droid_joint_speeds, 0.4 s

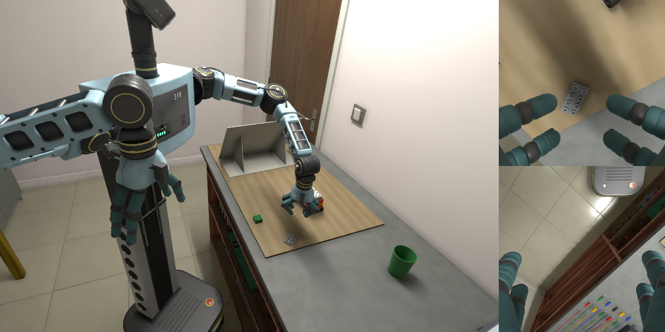R joints 154 79 -128 123 -67 105 133, 349 -322 1335, 0 0 -100, 0 100 0, 112, tips 19 -66 131, 19 66 131, -19 66 131, -19 -66 131. L joints 78 38 -110 79 -95 62 59, 510 221 982, 0 1 -100, 96 27 0, 39, tips 18 27 112, 19 -28 112, -19 -27 112, -19 27 112. Torso joints 918. Base. Camera 690 -602 1702, -37 76 -53, 89 46 4

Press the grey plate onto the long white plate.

[0.00, 0.00, 0.00, 0.01, 0.00, 0.00, 0.00, 0.00, 0.000, 0.000, 0.000, 0.000, 0.000, 0.000, 0.000, 0.000, 0.000, 0.000, 0.000, 0.000, -0.30, -0.34, -0.03, -0.49, -0.04, -0.23, -0.76, 0.65, 0.000, 0.000, 0.000, 0.000, 0.000, 0.000, 0.000, 0.000, 0.000, 0.000, 0.000, 0.000, 0.000, 0.000, 0.000, 0.000]
